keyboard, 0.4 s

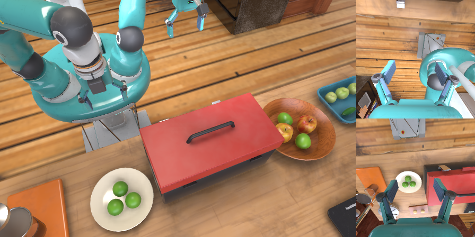R -189 504 393, 3 100 3, 94 -4 34, 83. L 24 474 654, -1 100 -4, -92 -3 -40, 91. Camera 1669, 0 83 56, 100 0 0

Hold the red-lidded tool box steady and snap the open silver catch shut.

R> d50 r3 s3 i8 e11 l8 x53 L> d14 f48 s2 k9 q7 j2 x65
